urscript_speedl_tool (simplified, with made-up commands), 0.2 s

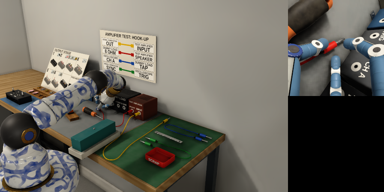R -262 598 1445, -52 69 50, 35 -36 86, 30, tips 0 -23 147, 20 11 146, -20 11 146. Base. Camera 631, 0 35 94, 100 1 0

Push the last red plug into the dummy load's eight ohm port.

speedl(in_tool([-0.014, -0.007, 0.015, 0.00, 0.00, 0.00]), a=5)
rq_move(202)
set_thumb([0.000, 0.000, 0.000])
set_index([0.000, 0.000, 0.000])
set_middle([0.000, 0.000, 0.000])
set_base([0.000, 0.000, 0.00])
